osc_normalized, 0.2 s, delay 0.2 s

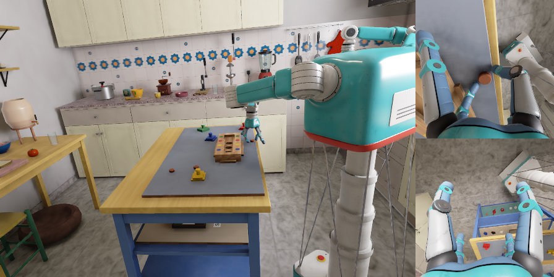R 350 -381 311, 0 0 -100, 0 100 0, 126, tips 0 -73 123, 72 0 123, 0 72 123, -72 0 123. L 518 125 24, 0 1 -100, -1 -100 -1, 37, tips 0 25 123, 94 0 110, 0 -26 123, -94 0 110. Base. Camera -528 936 518, 84 -43 -34, -48 -87 -9

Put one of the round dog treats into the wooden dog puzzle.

[0.000, 0.000, 0.000, 0.000, 0.000, 0.000, -1.00, 0.000, 0.000, 0.000, 0.000, 0.000, 0.000, 0.000, 0.000, 0.000, 0.000, 0.000, 0.000, -0.008, 0.007, 0.005, 0.000, 0.000, 0.000, 0.56, 0.000, -0.022, -0.013, -0.017, 0.000, 0.014, 0.000, 0.038, -0.013, 0.017, 0.000, 0.014, 0.000, 0.000, 0.000]
